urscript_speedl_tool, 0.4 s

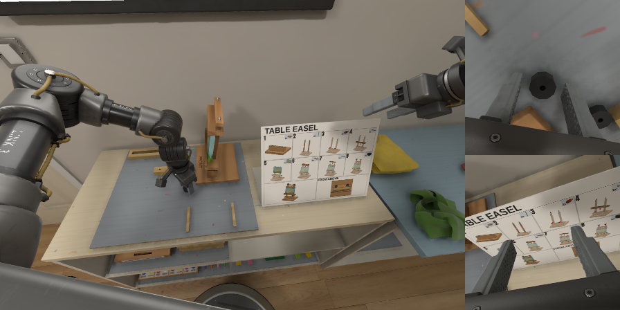R 370 247 378, -21 80 56, 98 18 11, 65. L -180 589 382, -1 100 0, -72 -1 69, 47. Camera 1380, 0 73 68, 100 0 0

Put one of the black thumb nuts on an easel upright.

speedl(in_tool([0.000, 0.000, 0.000, 0.00, 0.00, 0.00]), a=5) # right
rq_move(104) # right
speedl(in_tool([0.001, -0.002, 0.005, 0.01, 0.00, 0.00]), a=5) # left
rq_move(239) # left
